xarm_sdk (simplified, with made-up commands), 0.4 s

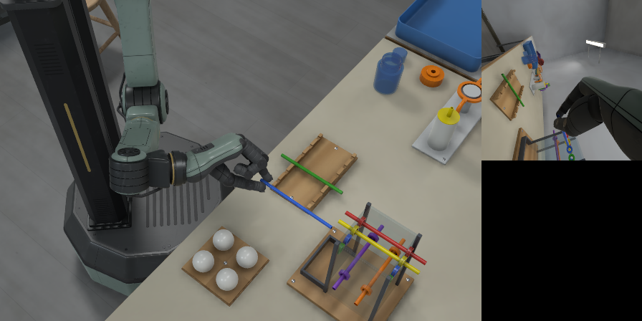R 313 -463 935, 74 -28 -61, 64 58 50, 0, tips 19 44 149, 22 66 151, 8 53 85, -13 49 76. Base. Camera 217 -1129 1903, 5 59 -80, 100 -9 -1
arm.set_servo_cartesian([312.7, -463.1, 934.9, 140.7, 37.6, 105.8])
arm.set_gripper_position(0)
arm.move_thumb(19.3, 44.0, 148.9)
arm.move_index(22.2, 66.0, 151.1)
arm.move_middle(8.2, 52.6, 85.0)
arm.move_ring(-13.3, 49.2, 76.1)
base.move(0.0, 0.0, 0.0)

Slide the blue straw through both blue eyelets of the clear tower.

arm.set_servo_cartesian([327.4, -486.1, 936.2, 140.7, 37.6, 106.7])
arm.move_thumb(19.8, 48.0, 148.0)
arm.move_index(22.2, 60.9, 149.1)
arm.move_middle(8.2, 52.6, 84.0)
arm.move_ring(-13.3, 49.2, 75.6)
base.move(0.1, 0.0, 0.0)
